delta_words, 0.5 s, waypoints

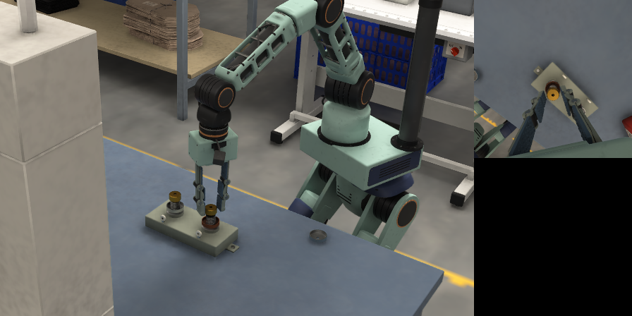R -27 966 1452, -1 100 -1, -90 -1 -43, 37. Base. Camera 1068, 2 50 86, 100 -3 0

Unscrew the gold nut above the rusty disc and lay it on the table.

R right 0 tipaway 0 close 19
